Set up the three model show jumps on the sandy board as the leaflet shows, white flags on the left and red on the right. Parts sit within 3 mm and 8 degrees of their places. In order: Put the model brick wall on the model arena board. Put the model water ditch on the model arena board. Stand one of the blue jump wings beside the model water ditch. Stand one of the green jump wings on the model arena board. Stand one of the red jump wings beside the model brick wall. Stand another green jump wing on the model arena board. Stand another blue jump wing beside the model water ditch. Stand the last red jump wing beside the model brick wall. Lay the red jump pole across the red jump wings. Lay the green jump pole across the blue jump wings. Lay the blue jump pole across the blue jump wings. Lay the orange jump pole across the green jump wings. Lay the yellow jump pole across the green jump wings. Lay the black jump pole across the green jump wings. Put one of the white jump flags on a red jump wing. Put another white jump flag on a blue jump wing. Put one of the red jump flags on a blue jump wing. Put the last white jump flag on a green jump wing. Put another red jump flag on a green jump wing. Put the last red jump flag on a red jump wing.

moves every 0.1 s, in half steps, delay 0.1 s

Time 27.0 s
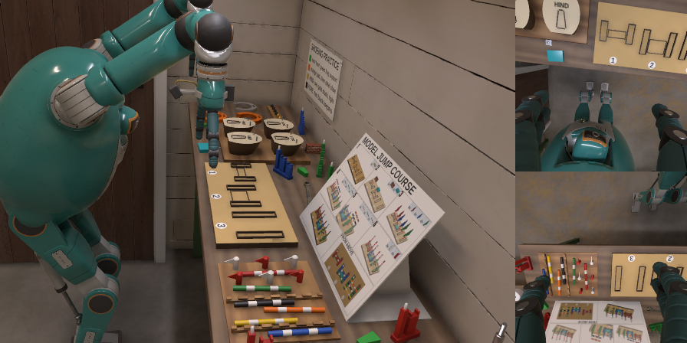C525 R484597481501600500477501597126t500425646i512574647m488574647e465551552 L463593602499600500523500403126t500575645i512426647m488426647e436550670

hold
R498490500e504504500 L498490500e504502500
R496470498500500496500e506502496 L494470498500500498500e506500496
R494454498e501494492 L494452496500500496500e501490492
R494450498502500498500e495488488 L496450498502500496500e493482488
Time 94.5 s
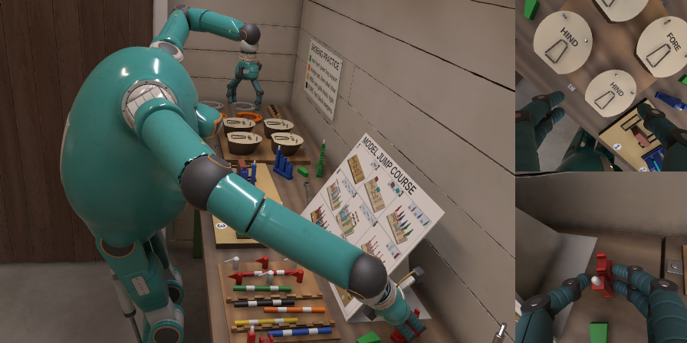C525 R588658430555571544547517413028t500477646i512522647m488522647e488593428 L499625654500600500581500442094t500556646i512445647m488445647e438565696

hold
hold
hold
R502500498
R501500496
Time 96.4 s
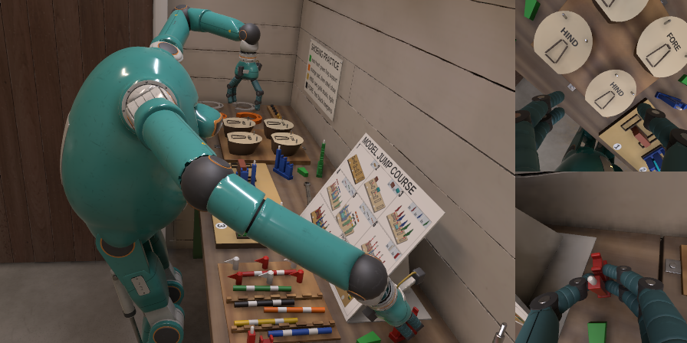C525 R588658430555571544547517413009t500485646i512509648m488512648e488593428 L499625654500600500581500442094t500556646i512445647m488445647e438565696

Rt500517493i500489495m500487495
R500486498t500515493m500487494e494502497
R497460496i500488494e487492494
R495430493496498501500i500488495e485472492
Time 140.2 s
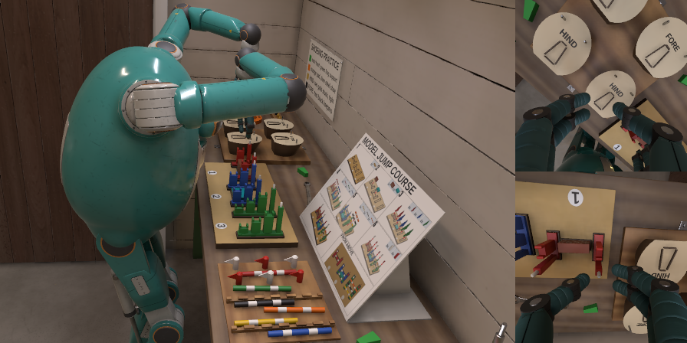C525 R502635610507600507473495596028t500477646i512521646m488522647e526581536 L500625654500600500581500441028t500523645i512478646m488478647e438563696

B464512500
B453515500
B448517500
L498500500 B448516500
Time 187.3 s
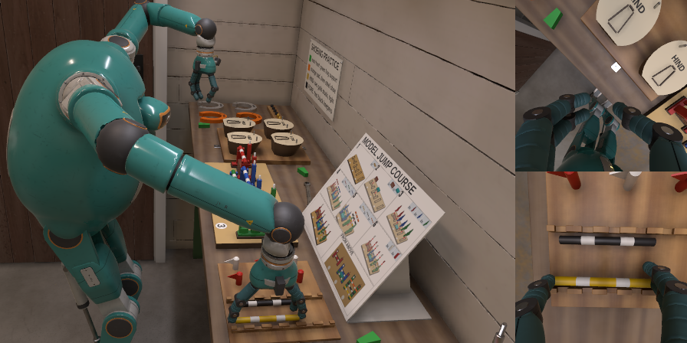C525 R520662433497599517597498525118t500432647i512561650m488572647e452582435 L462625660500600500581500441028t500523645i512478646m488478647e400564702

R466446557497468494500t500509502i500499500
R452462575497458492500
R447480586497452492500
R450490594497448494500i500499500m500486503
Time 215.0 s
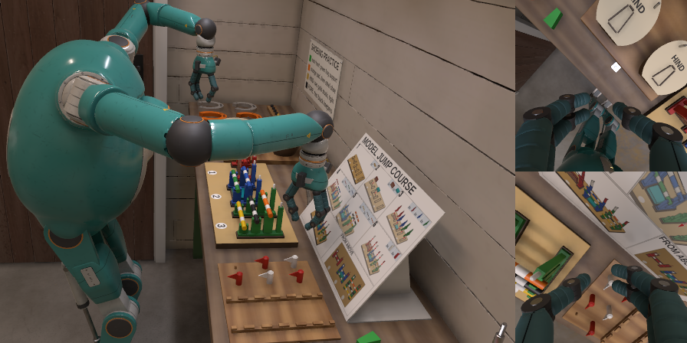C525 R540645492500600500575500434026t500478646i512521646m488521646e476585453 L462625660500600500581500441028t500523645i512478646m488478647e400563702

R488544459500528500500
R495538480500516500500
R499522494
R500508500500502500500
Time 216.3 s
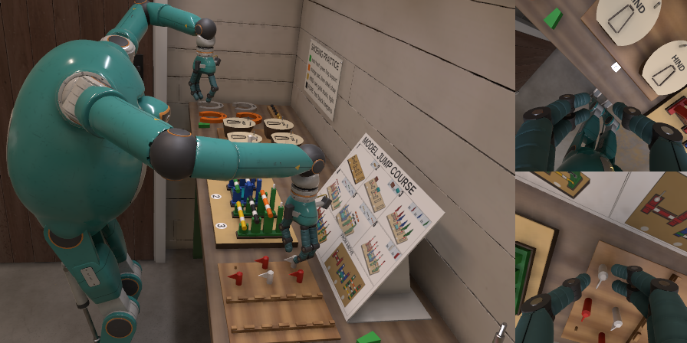C525 R537660482500600501557501418026t500478645i512521646m488521646e471590448 L462625660500600500581500441028t500523645i512478646m488478647e400563702

R500514500
hold
hold
hold
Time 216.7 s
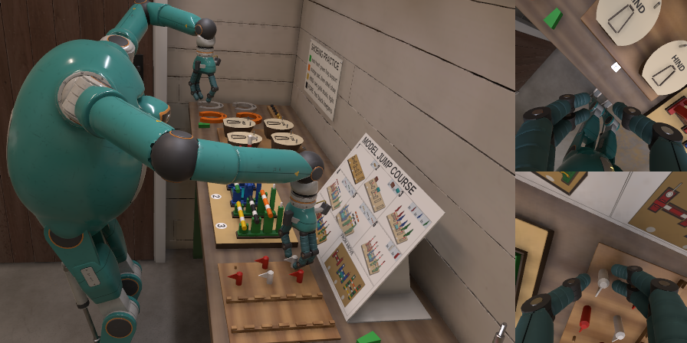C525 R537663483500600501557500418026t500478645i512521646m488521646e472591449 L462625660500600500581500441028t500523645i512478646m488478647e400563701

Rt500505500i500496500m500495500
hold
Rt500505500
Rt500505500i500496500m500495500
Rt500505500i500496500m500495500
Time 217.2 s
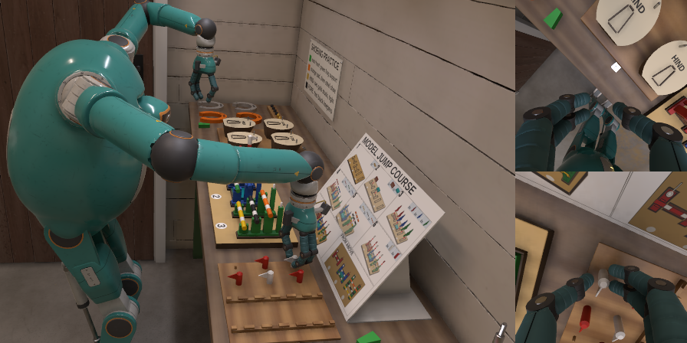C525 R537663483500600501557500418017t500483645i512517646m488517646e472591449 L462625660500600500581500441028t500523645i512478646m488478647e400563702

Rt500505500
Rt500505500i500496500m500495500
Rt500505500i500496500m500495500
Rt500505500i500496500m500495500
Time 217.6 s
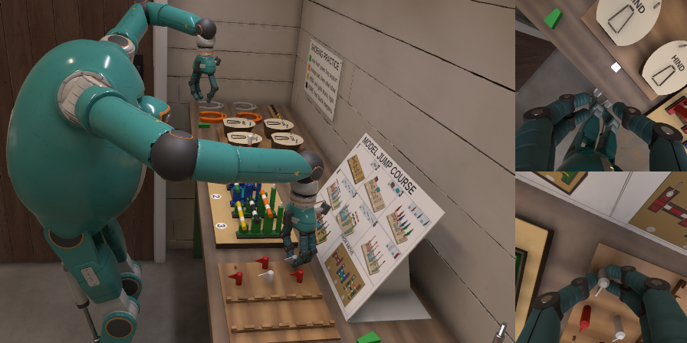C525 R537663483500600501557500418007t500488646i512513646m488512647e471591449 L462625660500600500581500441028t500523645i512478646m488478647e400563701

Rt500499500i500496501m500501500
Rt500502499i500501500m500498499
Rt500505498i500498499m500496498
Rt500509497i500497498m500493498
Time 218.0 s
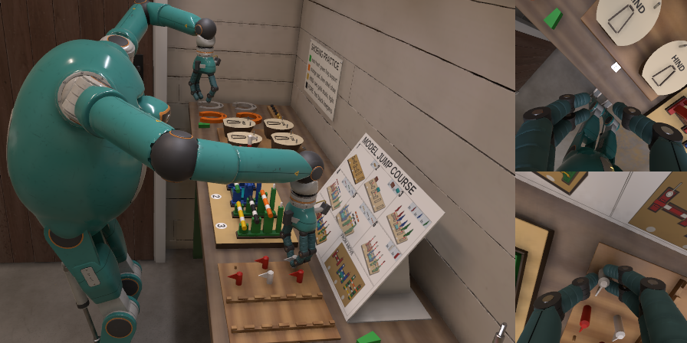C525 R537663483500600501557500418006t500489646i512511647m488511647e471591449 L462625660500600500581500441028t500523645i512478646m488478647e400563701

Ri500496498
R500488500498498500500t500507497
R500464500498494500500
R501440508500480500500
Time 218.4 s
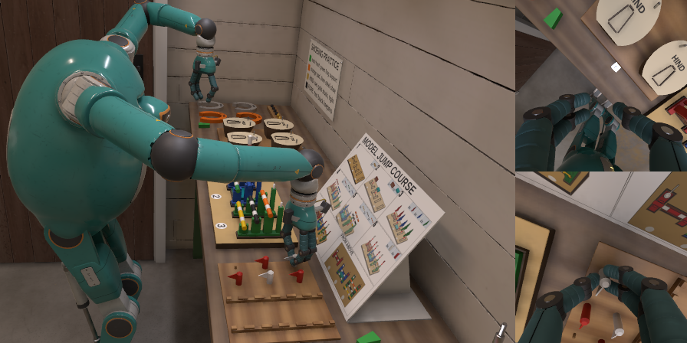C525 R537661482500600500558500419003t500491646i512511646m488511647e472590449 L462625660500600500581500441028t500523645i512478646m488478647e400563702

R500422518500460500500
R501424536500444500500
R504438560500434500500
R504456576500428502500
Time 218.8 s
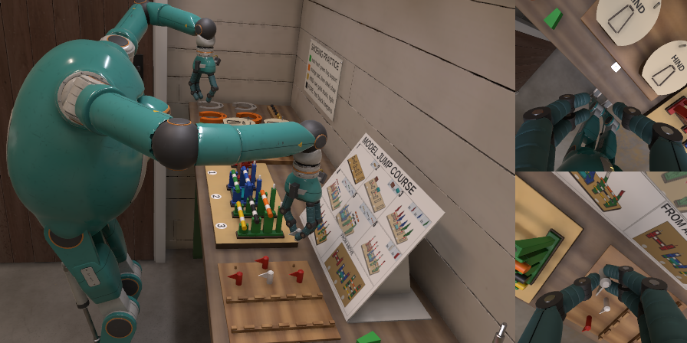C525 R537646488501600500582500442003t500491645i512511646m488511647e472585449 L462625660500600500581500441028t500523645i512478646m488478647e400563701

R503472582500424502500e536494539
R502482585500422500500e534496540
R495486583500420500500e532500540
R491488580500420502500e530500540
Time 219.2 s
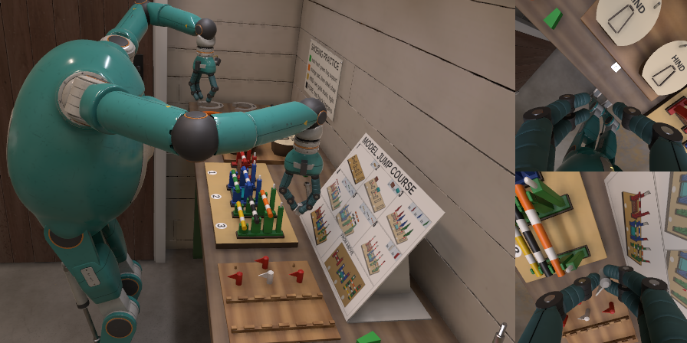C525 R538639507500600500600500497003t500491645i512511646m488511647e479583457 L462625660500600500581500441028t500523645i512478646m488478647e400563702

R487488579500420502500
R483488579500420500500
R480486577500418500500
R478486578500418500500
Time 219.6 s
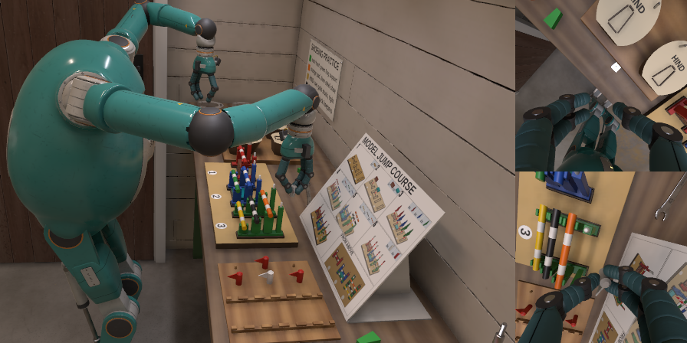C525 R534637524500600499583500556003t500491645i512511646m488511647e485584466 L462625660500600500581500441028t500523645i512478646m488478647e400563702

R476488576500420502500
R472488575500420502500
R468488575500420500500e518492546
R464486576500420500500
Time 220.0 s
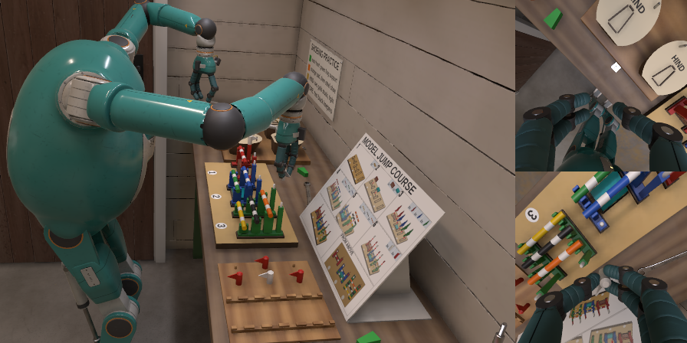C525 R529634541500600499535501594003t500491645i512511646m488511647e490584476 L462625660500600500581500441028t500523645i512478646m488478647e400563702

R460486576500422502500
R456488575500426502500t500505498m500493497
R452488575500430502500
R449490572500436502500
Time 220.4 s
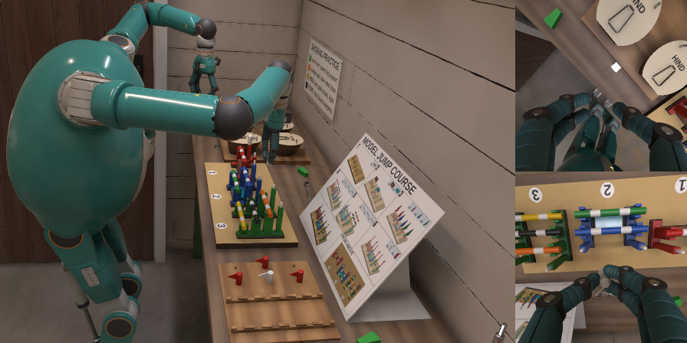C525 R519631557500600499477501597003t500491646i512511646m488511647e494583486 L462625660500600500581500441028t500523645i512478646m488478647e400563702

R452496565500446500500
R464508549502462500500
R481524527502480500500
R493526509500492502500
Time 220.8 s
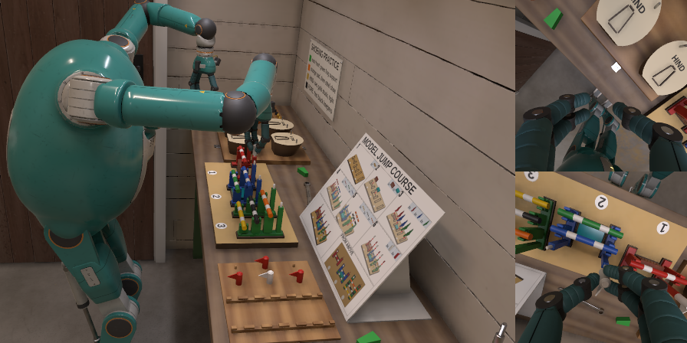C525 R510631570500600499445501583003t500491646i512511646m488511647e496583497 L462625660500600500581500441028t500523645i512478646m488478647e400563702

hold
hold
hold
R502502498504498499500t500505498i500497499
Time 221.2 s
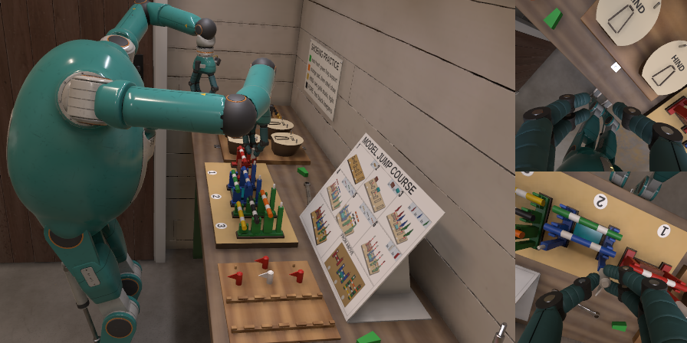C525 R510634571499600499443500582003t500491646i512511646m488511647e496585498 L462625660500600500581500441028t500523645i512478646m488478647e400563701

R508502497512490498500t500504498m500494498
R510502497512488498500
Ri500498500m500495498
R500504500t500504499
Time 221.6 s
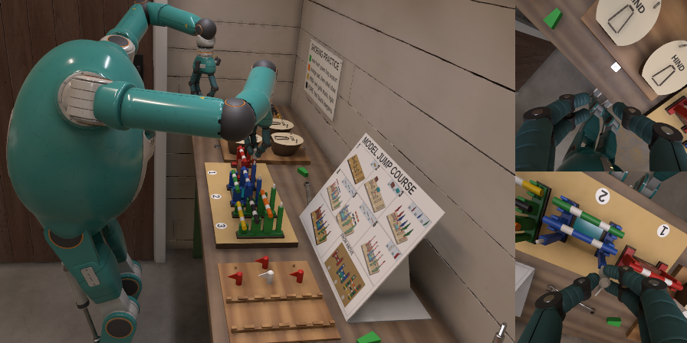C525 R511634570500600505438496578003t500490646i512511646m488510647e495587494 L462625660500600500581500441028t500523645i512478646m488478647e400563702

R500508500
R500510500i500498499e500498498
R500510500
R500508500
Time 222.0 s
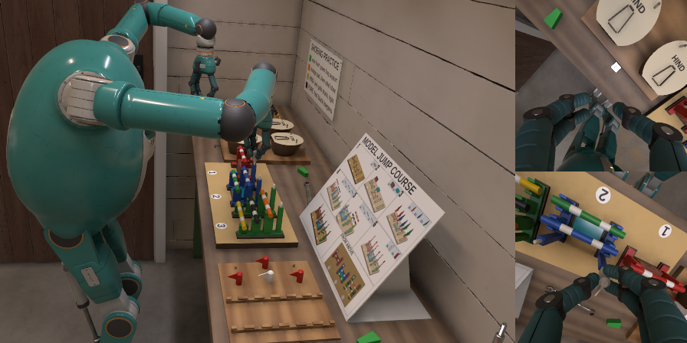C525 R511636570500600505438496578004t500490646i512511646m488510647e495587494 L462625660500600500581500441028t500523645i512478646m488478647e400563702

R500510500
R500510500
R500510500
R500510500
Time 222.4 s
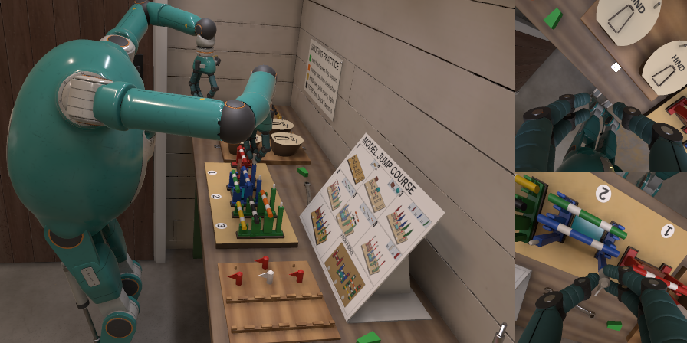C525 R511638570500600505438496578004t500490646i512511646m488510647e495588494 L462625660500600500581500441028t500523645i512478646m488478647e400563702

R500510500
R500508500
Rt500505498
R500500500i500498499
hold
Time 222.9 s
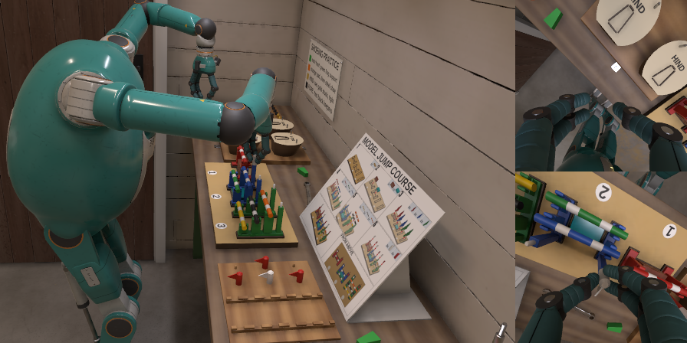C525 R511639570500600505438496578003t500490646i512511646m488510647e495589494 L462625660500600500581500441028t500523645i512478646m488478647e400563701

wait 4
R500504500t500503499m500497499
R500508500t500501500i500499500m500499500
R500510498t500499500i500501500m500501500
R500510498t500497500i500503500m500503500
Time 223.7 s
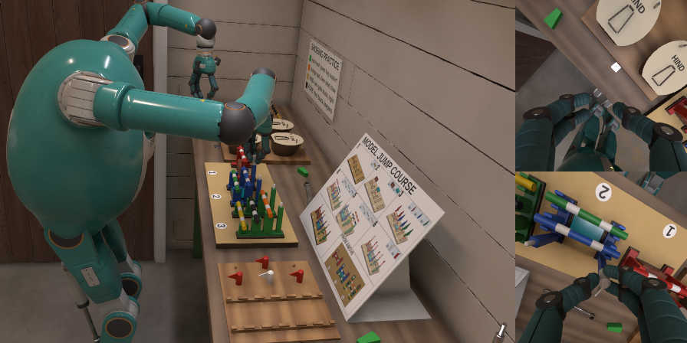C525 R511640570500600505438496578004t500490646i512511646m488510647e495589494 L462625660500600500581500441028t500523645i512478646m488478647e400563701

R500508500t500496500i500504500m500504500
R500498500t500493500i500506500m500506500
R500474500t500490500i500510501m500509500
R497450494500504500500i500507501m500507500
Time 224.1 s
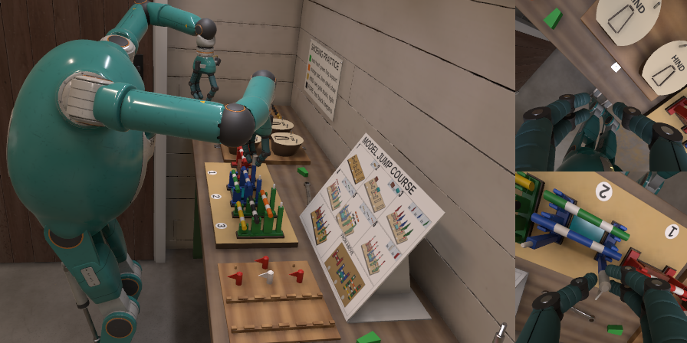C525 R511641570500600505438496578012t500486646i512514646m488514647e495589494 L462625660500600500581500441028t500523645i512478646m488478647e400563702

R487452465500520500500t500495499
R477470433500540502500i500501500
R472492413499558504500
R469506407499568504500
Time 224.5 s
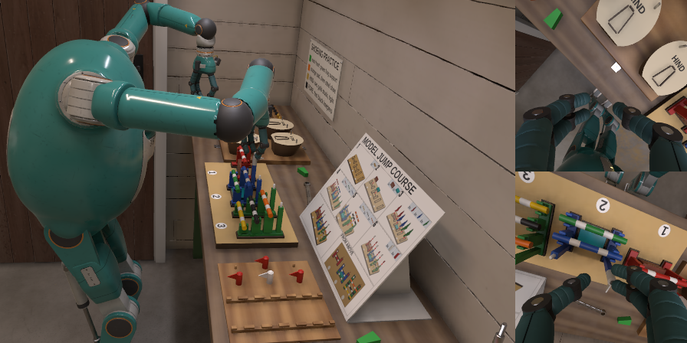C525 R508632563501600505451496587026t500478646i512521647m488521647e494585486 L462625660500600500581500441028t500523645i512478646m488478647e400563702

R473514409499572504500
R479514410499576504500e456490413
R486514411499580504500
R492516410499582504500
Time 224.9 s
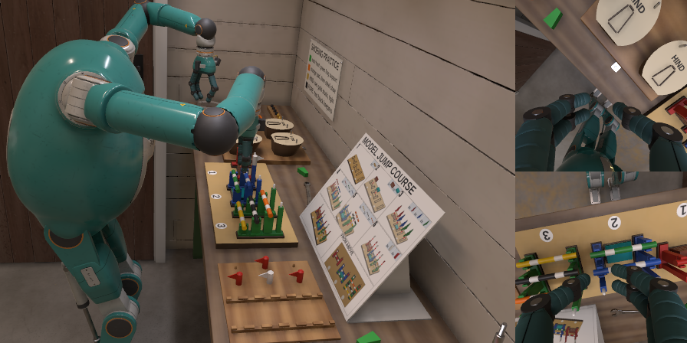C525 R503634542501600504504495600026t500478645i512521647m488521647e486584467 L462625660500600500581500441028t500523645i512478646m488478647e400563701

R498518411499584504500
R504514415499584504500
R509514416499582504500
R513514415498584502500
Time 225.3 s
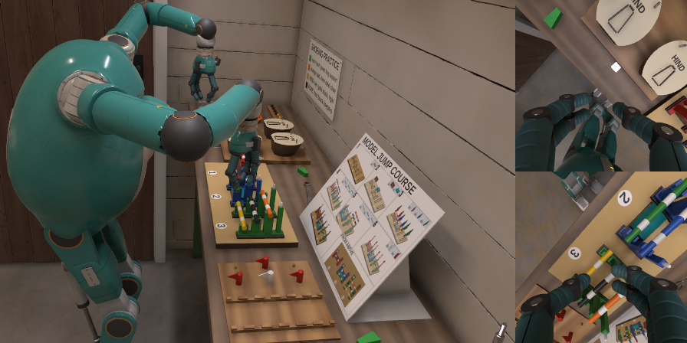C525 R502637523500600504562497578026t500478645i512521647m488521647e474582451 L462625660500600500581500441028t500523645i512478646m488478647e400563701

R515514415498584502500
R513516415498584502500
R511516416498582500500
R508514412498582500500
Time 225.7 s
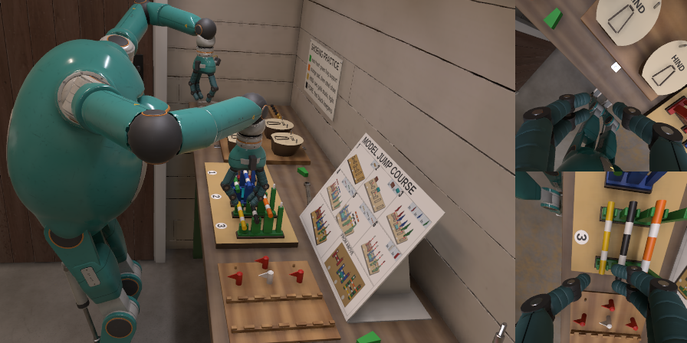C525 R505641504500600503597499525026t500478645i512521647m488521647e462579441 L462625660500600500581500441028t500523645i512478646m488478647e400563701

R504514411498580500500
R502516409498580500500
R499518407498576500500
R495520408498572500500
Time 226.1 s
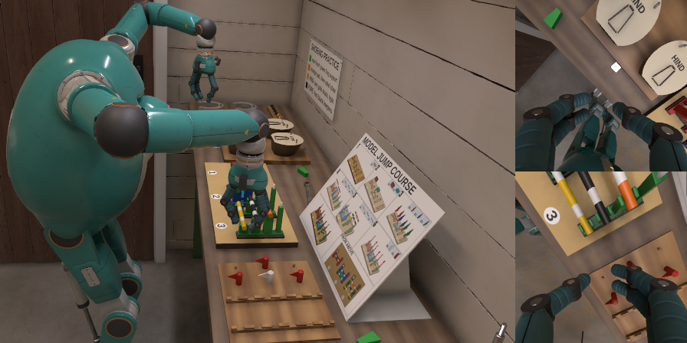C525 R506644484501600501593500464026t500478645i512521647m488521647e450574435 L462625660500600500581500441028t500523645i512478646m488478647e400563701

R494528416500562500500
R496534428500550500500
R498536454498536500500
R499532478498522500500
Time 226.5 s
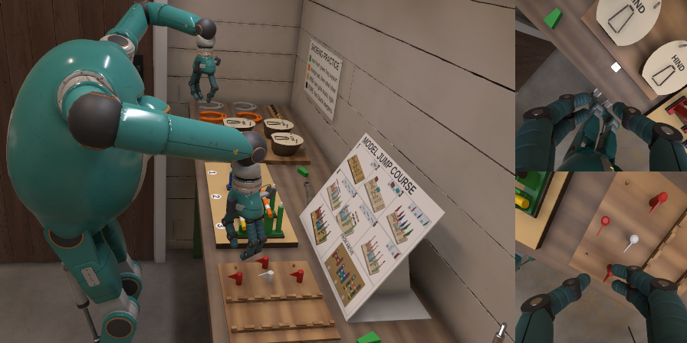C525 R505650466500600501566500425026t500478645i512521647m488521647e441570432 L462625660500600500581500441028t500523645i512478646m488478647e400563701

R499520492500510500500
hold
R500500500
hold
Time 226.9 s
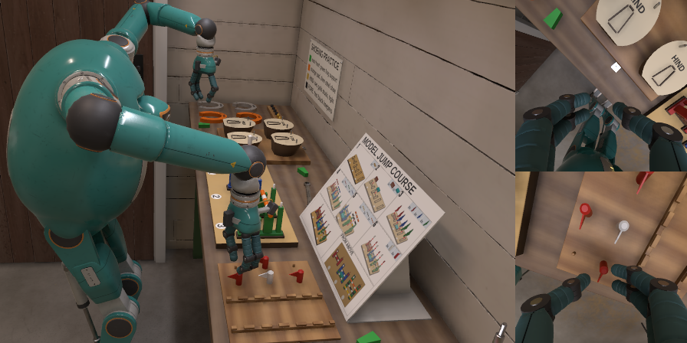C525 R505655463500600500557500418026t500478645i512521647m488521647e441571432 L462625660500600500581500441028t500523645i512478646m488478647e400563701

hold
hold
R502520500
R504538499
R502540498
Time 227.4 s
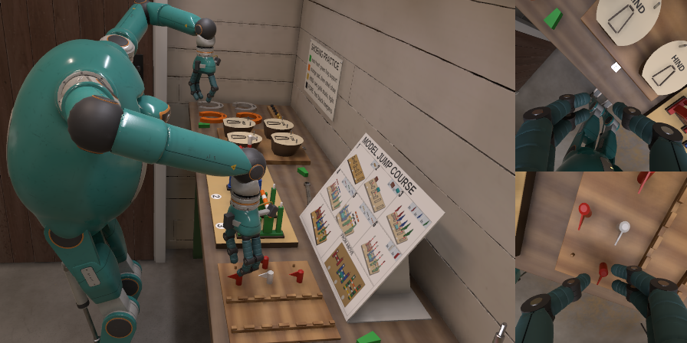C525 R505658463500600500557500418026t500478645i512521647m488521647e442572432 L462625660500600500581500441028t500523645i512478646m488478647e400563701

R500530498e510504501
R500516500
hold
R500500500
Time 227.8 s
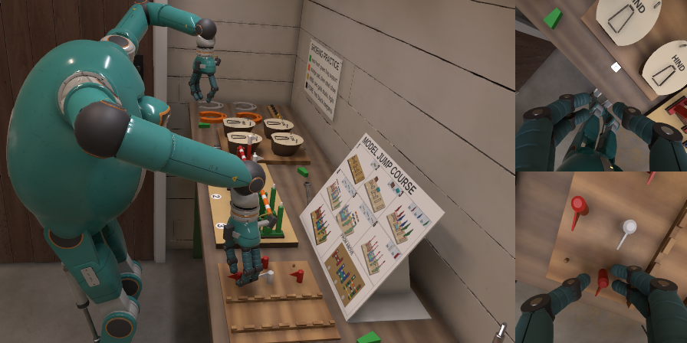C525 R506663463500600500557500418026t500478645i512521647m488521647e444574432 L462625660500600500581500441028t500523645i512478646m488478647e400563702

hold
Rt500504500i500496500m500495500
Rt500505500i500495500m500494500
Ri500495500
Rt500505500i500495500m500494500
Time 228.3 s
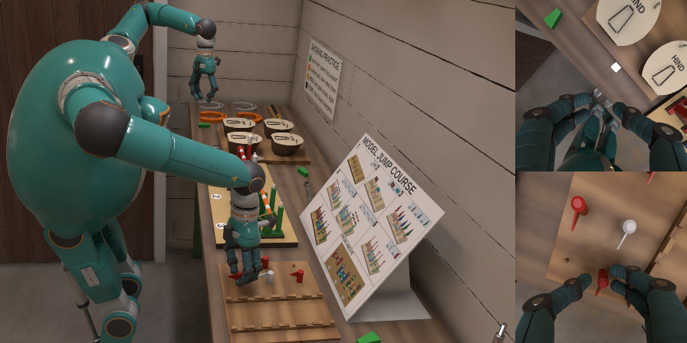C525 R506663463500600500557500418021t500480645i512518647m488518647e444574432 L462625660500600500581500441028t500523645i512478646m488478647e400563701

Rt500505500i500495500m500494500
Ri500495500m500494500
Rt500505500i500495500m500494499
Rt500505500i500495500m500494499
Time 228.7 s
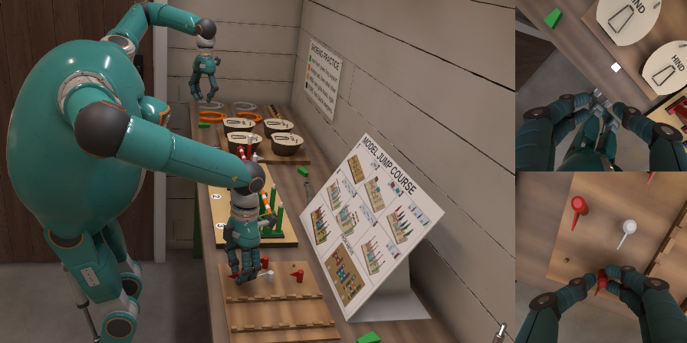C525 R506663463500600500557500418009t500486645i512513647m488512647e444574432 L462625660500600500581500441028t500523645i512478646m488478647e400563702

Rt500499500i500495500m500499499
Rt500499500i500495500
Rt500503499i500498499m500497499
Rt500508497i500498498m500495498
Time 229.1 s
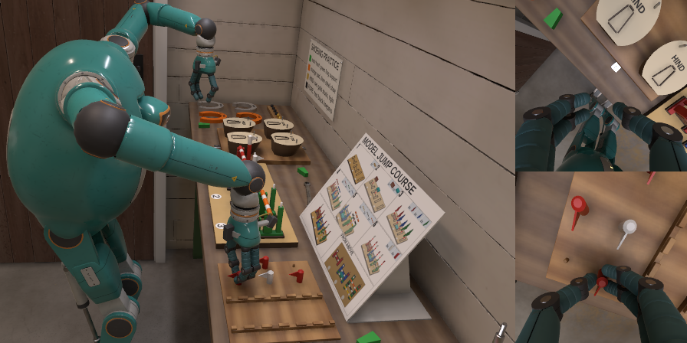C525 R506663463500600500557500418006t500486646i512508647m488510647e444574432 L462625660500600500581500441028t500523645i512478646m488478647e400563702

R500496500t500509497i500498498m500494498
R500476502500496500500i500497498
R501454510500488500500i500496498
R503444534500464500500t500506498
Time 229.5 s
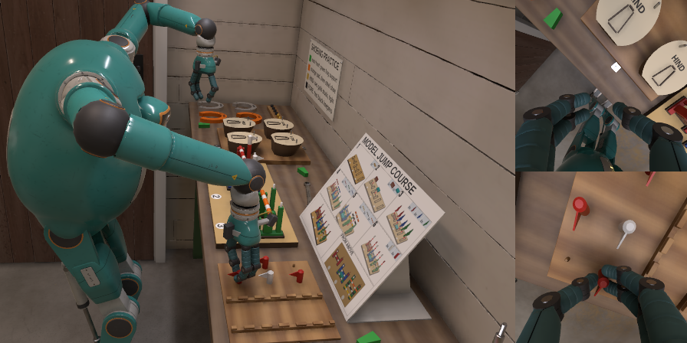C525 R506661463500600500558500419003t500489645i512509646m488509647e443573432 L462625660500600500581500441028t500523645i512478646m488478647e400563702

R506446560500440500500
R508456574498426500500
R509466580498420502500
R511472579500416502500
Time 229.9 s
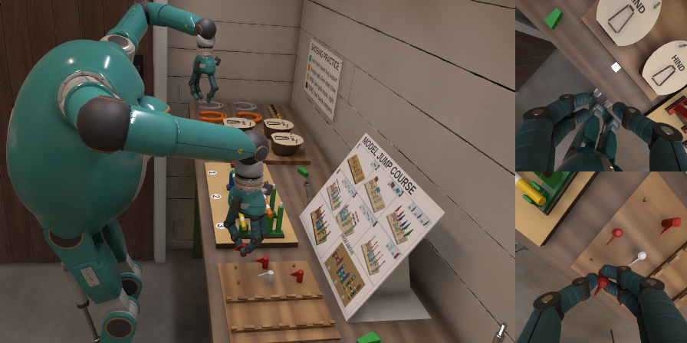C525 R507650474501600500585499448003t500489645i512508646m488510647e446572434 L462625660500600500581500441028t500523645i512478646m488478647e400563702

R510478575500416500500
R508480572500416500500
R508480570500416502500e548512528
R507480568500416502500
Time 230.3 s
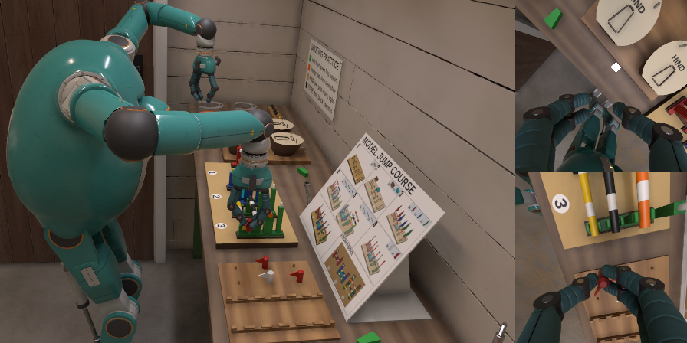C525 R509644491500600500600500510003t500489645i512508646m488510647e456577438 L462625660500600500581500441028t500523645i512478646m488478647e400563702

R507480568502416500500
R507482568502414500500
R507482568500414500500
R507482568500416502500
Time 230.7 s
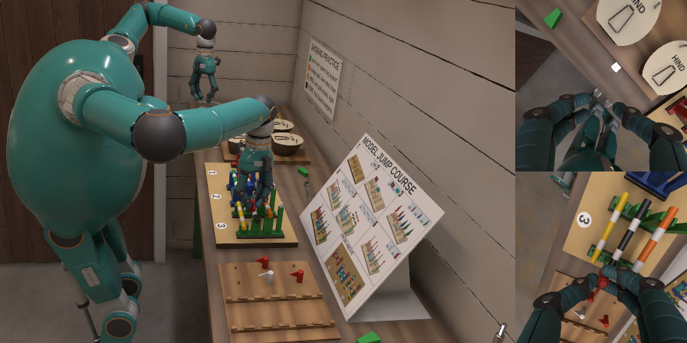C525 R510640506500600500573500568003t500489645i512508646m488510647e466580444 L462625660500600500581500441028t500523645i512478646m488478647e400563701

R508480572500416500500
R508478574500416500500
R508478576500416500500e548500556
R509478580500416500500e547498562
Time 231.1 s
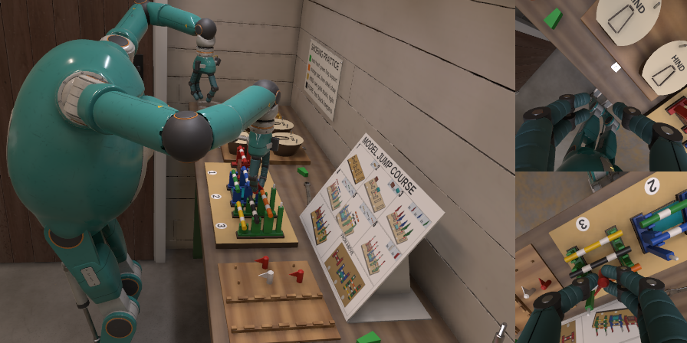C525 R512635521500600500517500599003t500489645i512508646m488510647e477583455 L462625660500600500581500441028t500523645i512478646m488478647e400563701

R509480582500420500500e546502568
R509484580500430500500e540502569
R508494570500442500500
R507508548502464500500
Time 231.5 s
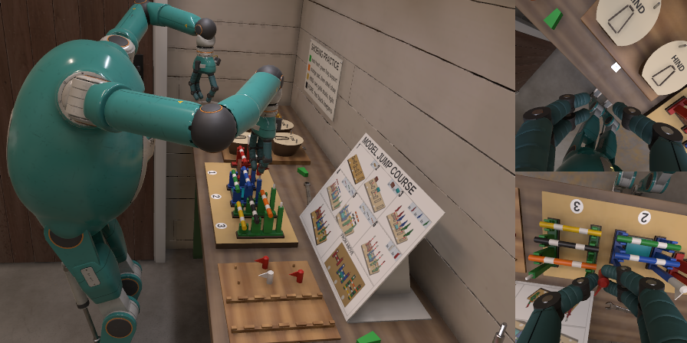C525 R514631539499600500459500591003t500489645i512508646m488510647e487583470 L462625660500600500581500441028t500523645i512478646m488478647e400563701

R503522522500484500500
R501518506
R500506502
R500500500502500500500
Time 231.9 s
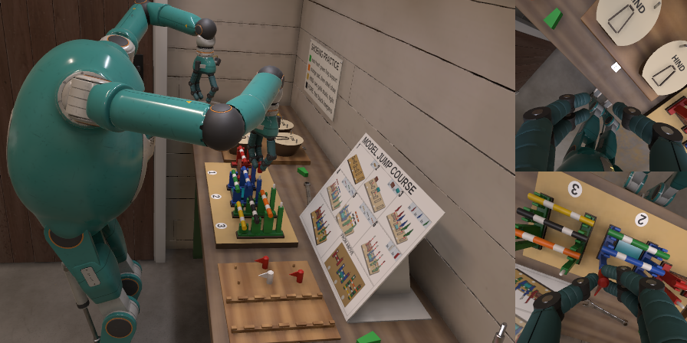C525 R514633546500600499443500582003t500489645i512508646m488510647e490585476 L462625660500600500581500441028t500523645i512478646m488478647e400563701

R500500500
hold
Ri500498500
R500500500500494498500t500505498
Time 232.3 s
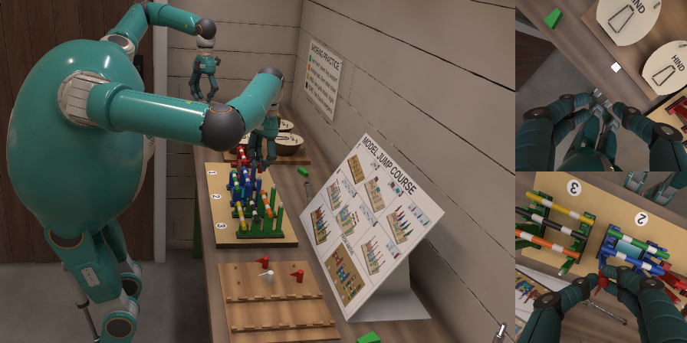C525 R514634546500600500443500582003t500489645i512508646m488510647e490585475 L462625660500600500581500441028t500523645i512478646m488478647e400563701

R502500502502488498500t500504498
Rm500495498
R502502500i500498499
R500506500
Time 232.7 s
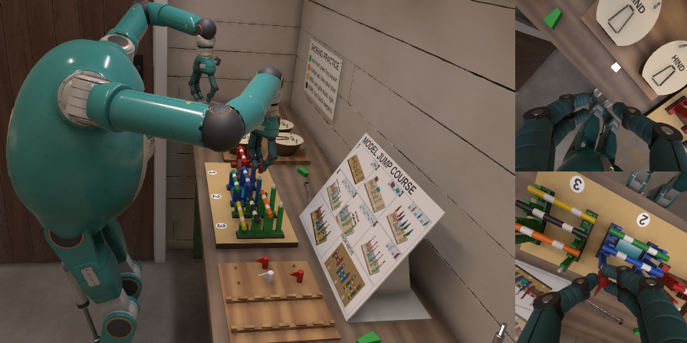C525 R515634546501600501439500579003t500489645i512509647m488510647e490585475 L462625660500600500581500441028t500523645i512478646m488478647e400563701

R500510500t500504499
R500510500m500496499
R500510500
R500510500i500499500
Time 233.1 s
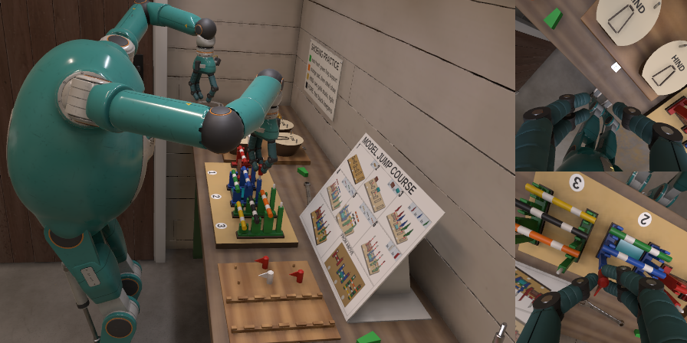C525 R515635546501600501439500579004t500488646i512509647m488510647e490586475 L462625660500600500581500441028t500523645i512478646m488478647e400563701

R500510500
R500510500m500495498
R500510500
R500510500
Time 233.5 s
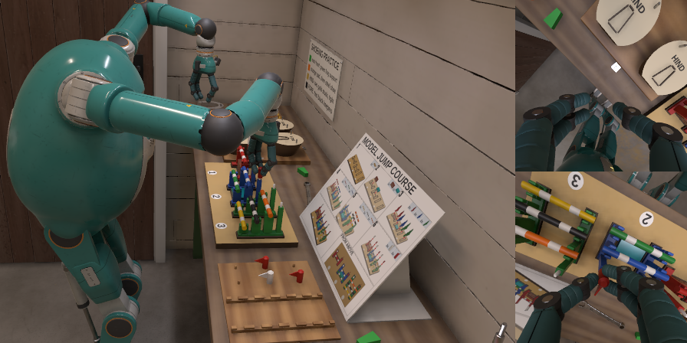C525 R515638546501600501439500579004t500489646i512509647m488510647e490587475 L462625660500600500581500441028t500523645i512478646m488478647e400563701

R500508500
R500506500
hold
R498502500
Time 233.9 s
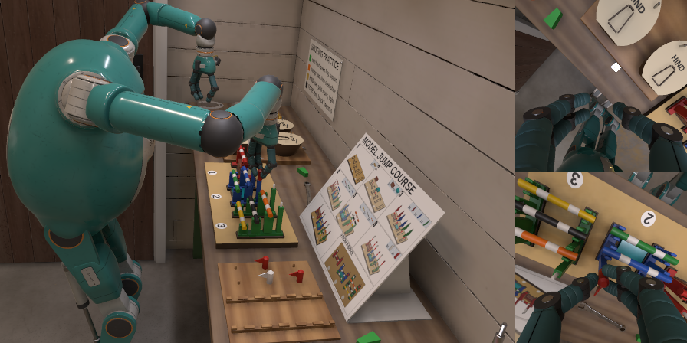C525 R515639546501600501439500579004t500489646i512509647m488510647e490588475 L462625660500600500581500441028t500523645i512478646m488478647e400563701

R500500500t500504498i500498499
Rm500495498
hold
Ri500498499
